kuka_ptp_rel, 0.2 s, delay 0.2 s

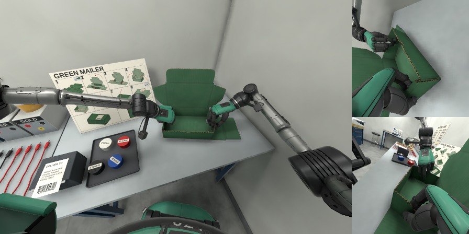R joints 55 22 -38 56 93 -97 -73, 503 -117 42, -30 17 -94, -9 97 21, 0, tips 19 39 123, 22 52 126, 5 46 122, -10 40 61, -17 33 71. L joints 101 51 -120 112 56 -31 -10, 500 125 46, 45 23 -86, -18 97 16, 3, tips 16 -37 123, 23 -55 123, 6 -55 123, -10 -43 56, -22 -42 51. Torso joints 259. Base. Head 8 42. Camera 126 12 511, 66 10 -74, 14 -99 -1

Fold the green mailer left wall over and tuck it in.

L: PTP_REL {A1 0.57, A2 1.32, A3 -1.27, A4 -0.34, A5 4.11, A6 4.22, A7 -4.82}
L: GRIP(0.0)
